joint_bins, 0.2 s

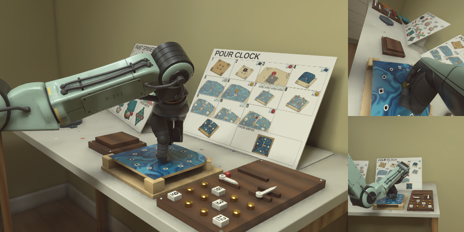R joints 1 22 85 35 -95 -68, 619 111 858, -1 0 -100, 29 96 -1, 7, tips 23 37 128, 24 74 130, 8 52 84, -13 49 74. Torso joints 677. Camera 396 -686 1164, 29 93 -24, 95 -30 0

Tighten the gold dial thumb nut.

124 109 155 108 155 184 0 128 128 128 128 127 128 128 128 126 128 129 126 128
